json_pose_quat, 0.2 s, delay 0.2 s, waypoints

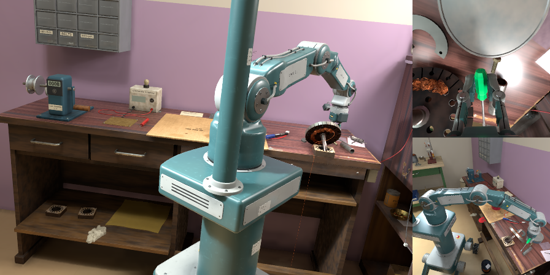R 7 -695 41, 1 0 -100, -54 -84 0, 14. Base. Camera -470 740 435, 60 -74 -31, -76 -65 9
{"arm": {"position": [0.007, -0.695, 0.041], "rotation": [0.000, 0.960, -0.281, 0.003], "gripper": 0.014}, "base": [0.000, 0.000, 0.000]}

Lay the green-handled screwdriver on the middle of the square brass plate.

{"arm": {"position": [0.004, -0.699, 0.102], "rotation": [0.001, 0.960, -0.279, 0.001], "gripper": 0.000}}
